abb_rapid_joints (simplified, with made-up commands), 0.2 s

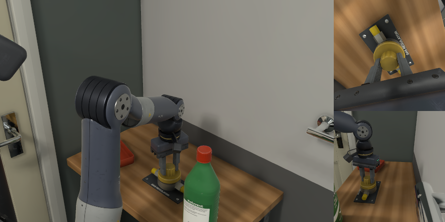R joints -6 17 95 0 68 -60, 438 42 68, 0 0 -100, -91 41 0, 37. Torso joints 435. Camera -360 -497 809, 72 50 -48, 57 -82 1
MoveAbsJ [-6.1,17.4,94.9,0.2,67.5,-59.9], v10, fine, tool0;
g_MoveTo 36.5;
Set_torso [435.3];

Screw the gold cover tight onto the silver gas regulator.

MoveAbsJ [-5.9,17.5,94.8,0.5,68.0,-32.8], v10, fine, tool0;
g_MoveTo 27.1;
